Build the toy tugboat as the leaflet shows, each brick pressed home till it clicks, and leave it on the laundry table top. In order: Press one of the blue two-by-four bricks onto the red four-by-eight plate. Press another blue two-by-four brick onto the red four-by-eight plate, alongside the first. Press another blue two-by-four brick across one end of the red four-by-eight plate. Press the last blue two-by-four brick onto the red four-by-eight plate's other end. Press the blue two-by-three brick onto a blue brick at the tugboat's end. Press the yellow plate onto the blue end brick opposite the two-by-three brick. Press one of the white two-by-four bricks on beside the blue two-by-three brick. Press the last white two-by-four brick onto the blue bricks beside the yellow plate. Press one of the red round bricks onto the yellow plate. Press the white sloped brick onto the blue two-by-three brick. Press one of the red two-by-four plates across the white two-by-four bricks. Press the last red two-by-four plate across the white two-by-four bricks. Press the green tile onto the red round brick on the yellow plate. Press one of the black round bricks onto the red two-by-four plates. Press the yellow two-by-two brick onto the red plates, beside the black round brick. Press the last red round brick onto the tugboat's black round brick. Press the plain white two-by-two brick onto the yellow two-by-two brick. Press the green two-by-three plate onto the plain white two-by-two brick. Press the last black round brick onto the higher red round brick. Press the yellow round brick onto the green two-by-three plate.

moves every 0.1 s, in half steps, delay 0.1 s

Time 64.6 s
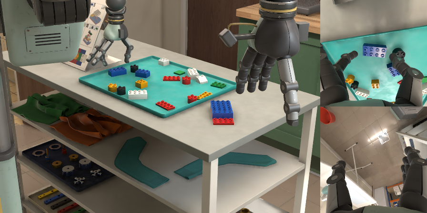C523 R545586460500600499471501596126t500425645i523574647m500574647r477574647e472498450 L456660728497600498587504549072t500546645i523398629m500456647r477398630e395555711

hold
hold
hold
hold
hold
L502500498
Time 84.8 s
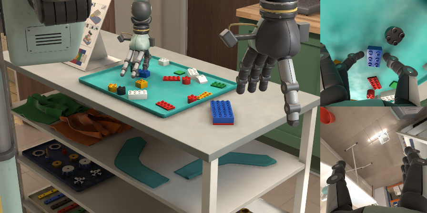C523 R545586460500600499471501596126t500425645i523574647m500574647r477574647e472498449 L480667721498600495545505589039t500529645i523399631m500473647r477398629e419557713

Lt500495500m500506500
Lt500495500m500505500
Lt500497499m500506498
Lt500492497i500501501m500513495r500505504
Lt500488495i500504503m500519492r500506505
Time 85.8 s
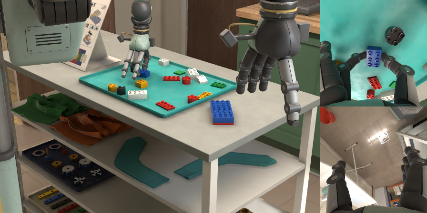C523 R545586460500600499471501596126t500425645i523574647m500574647r477574647e472498449 L480667721498600495545505589026t500523645i523410639m500479646r477408638e419557713

L498490498i500507504
L500474498i500507504r500505503
L511458485500496500500i500507504r500507504
L528450463500488500500
L545458442500474500500
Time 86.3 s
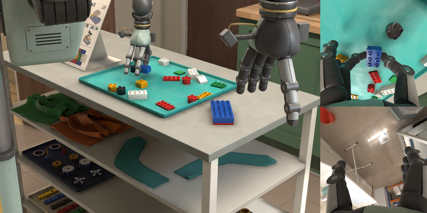C523 R545586460500600499471501596126t500425645i523574647m500574647r477574647e472498449 L484659717499600495541505591026t500523645i523420644m500479646r477418643e419555713

Re504500504 L557474429500456500500e550490496
L562488423500444502500i500501500r500502501
L562496423500440500500
L560498421500438500500
L560498423500438500500
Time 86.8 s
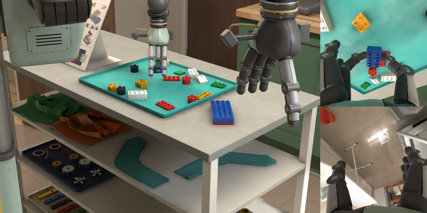C523 R545587460500600499471501596126t500425645i523574647m500574647r477574647e472498450 L500656697501600495493505600026t500523645i523422645m500479646r477420645e433555711

L560498423500438500500
L560498423500438500500
L562498423500438498500e573508473
L563496425500438498500
L561496425500436500500
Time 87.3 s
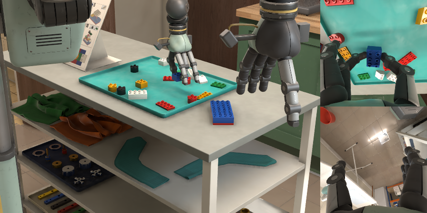C523 R545587460500600499471501596126t500425645i523574647m500574647r477574647e472498450 L518655676503600496439505579026t500523645i523422645m500479646r477420645e452558704

L559498425500438500500
L561498425500438498500
L560496423500438500500e577498444
L561498425500440500500e581492436
L563496425502440498500e573504432
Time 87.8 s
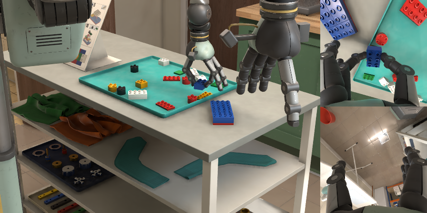C523 R545587460500600499471501596126t500425645i523574647m500574647r477574647e471498450 L535655655505600498405505532026t500523645i523422645m500479646r477420645e472559690

L555502429502448498500e563514433
L549506438500464498500e553514437
L536512456500480500500
L517516477500492500500
L506514492
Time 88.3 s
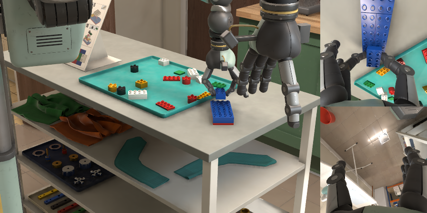C523 R545587459500600500471501596126t500425645i523574647m500574647r477574647e471498450 L547658641505600501400505503026t500523645i523422645m500479646r477420645e484563676

hold
L498500500
hold
hold
hold
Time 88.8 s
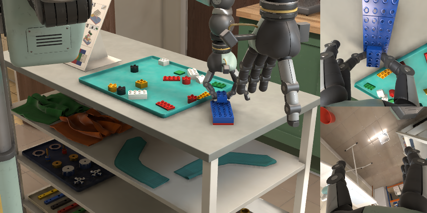C523 R545587459500600500471501596126t500425645i523574647m500574647r477574647e471498450 L548659641505600500400505503026t500523645i523422645m500479646r477420645e485563676

hold
hold
L496498502
hold
L496500504
L494500506
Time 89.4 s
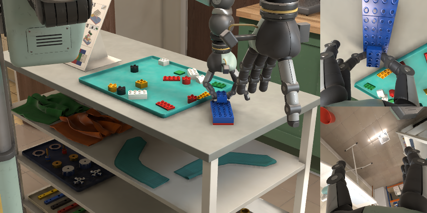C523 R545587459500600500471501596126t500425645i523574647m500574647r477574647e471498450 L548659641505600500400505503026t500523645i523422645m500479646r477420645e485563676

L494500506
L494500506
hold
L496500504
L496502504
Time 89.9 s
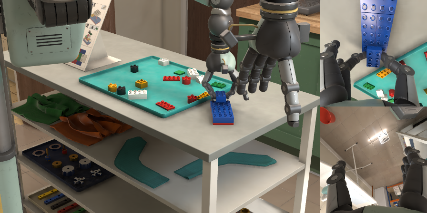C523 R545587459500600500471501596126t500425645i523574647m500574647r477574647e471498450 L547659642505600500400505503026t500523645i523422645m500479646r477420645e484563677

L496506502
L496508502
L498508502
hold
hold
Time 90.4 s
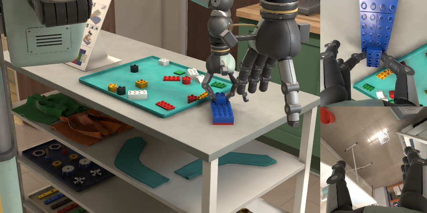C523 R545587459500600500471501596126t500425645i523574647m500574647r477574647e471498450 L547661642505600500400505503026t500523645i523422645m500479646r477420645e484564677

hold
Lt500490497i500501500m500514496
Lt500497499i500501500m500505499
Lt500501500i500499500m500499500
Li500499500
Lt500501500
Lt500501500m500499500
L496500500t500503500m500497500
L496500500498500500500t500507500i500492496m500493500r500492496
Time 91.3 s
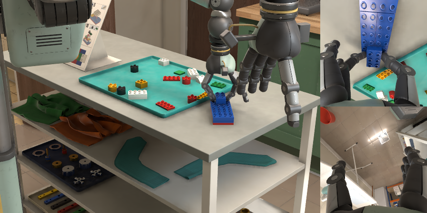C523 R545587459500600500471501596126t500425645i523574647m500574647r477574647e471498450 L547661642505600500400505503030t500525645i523421645m500477646r477420645e484564677

Lt500508500i500486492m500495500r500486492
Lt500505500i500484491r500483489
L498496502t500501500i500487491r500486490
L498490502i500489492
L498482500i500496496r500494495
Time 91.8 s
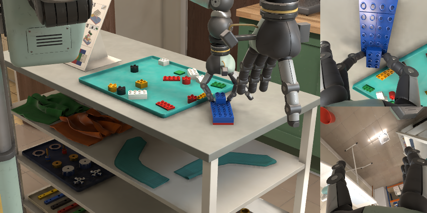C523 R545587459500600500471501596126t500425645i523574647m500574647r477574647e471498450 L547661642505600500400505503042t500531645i523404635m500472647r477402633e484564677

L498472500500498504500e508474492
L498464500500498506500i500496496e515460485
L500466500500498506500i500497498e515464483
L498474498r500499499e513474487
L498486500500500502500i500496497
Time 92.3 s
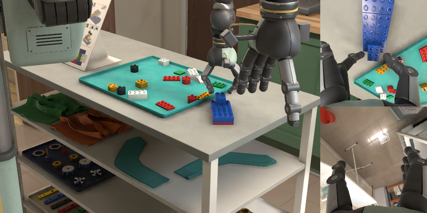C523 R545587459500600500471501596126t500425645i523574647m500574647r477574647e471498449 L547653642501600500400501502041t500531645i523402634m500472647r477398630e486556675

Li500496496
hold
Li500497497r500498498
Li500498498
hold
L496500502
hold
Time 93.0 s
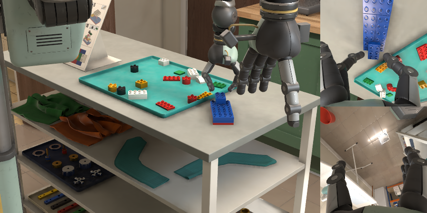C523 R545587459500600500471501596126t500425645i523574647m500574647r477574647e471498450 L547653642500600500400500502041t500531645i523402633m500472647r477399631e486556675

Li500498498
hold
Li500495495
hold
Lt500483501m500509502r500497497
Li500493494
Lt500483500m500510501
Li500494494m500513498r500497497
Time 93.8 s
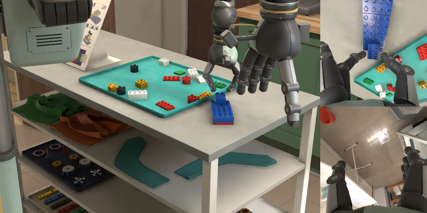C523 R545587459500600500471501596126t500425645i523574647m500574647r477574647e471498450 L547653642500600500400500502022t500519646i523400632m500478648r477399630e486556675

Li500498498
Li500499498
Li500497497
hold
Lm500501500
hold
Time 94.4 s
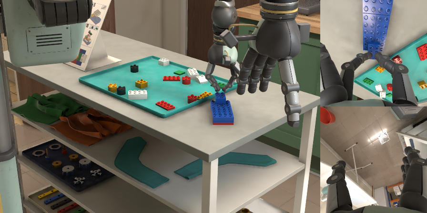C523 R545587459500600500471501596126t500425645i523574647m500574647r477574647e471498450 L547653642500600500400500502003t500511645i523398630m500490646r477399630e486556675

hold
L498506500500500502500
L498514498e507502486
L498516498e511496485
L498512500e508494490
L498514502
L496522502
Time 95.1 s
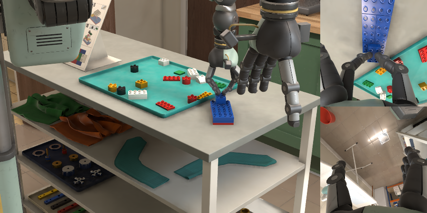C523 R545587459500600500471501596126t500425645i523574647m500574647r477574647e471498449 L547656641499600500400499502003t500512645i523398629m500491646r477399630e487555673

L494530502m500499502
L494530502m500497504
L492530502t500496499m500496504
L492526502t500494498
L488512503t500491497m500494504
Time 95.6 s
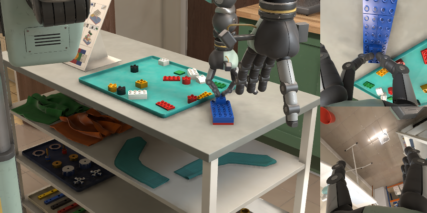C523 R545587459501600500471501596126t500425645i523574647m500574647r477574647e472498450 L548657642501600500400501502002t500514646i523398629m500494644r477399630e488556672

L486496503
L488482503t500498500m500496503
L492472502m500496503
L496470500t500503501m500499501e504476498
L496476498m500501499e506478496
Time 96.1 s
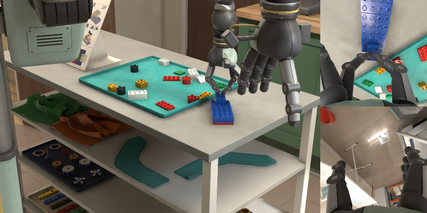C523 R546587460500600499471501596126t500425645i523574647m500574647r477574647e471498450 L546653642500600500400500502004t500510645i523398629m500488648r477399630e487553674

Le504488494
Lm500502499
L498500502r500497497
hold
L496498502
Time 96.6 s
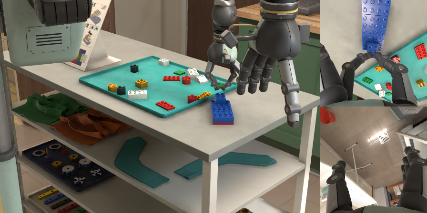C523 R545587459500600500471501596126t500425645i523574647m500574647r477574647e471498449 L547651642499600500400499502003t500511645i523398629m500490647r477399630e487551674

hold
hold
L496498502
hold
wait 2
L492496510500510500500i500499499r500498498
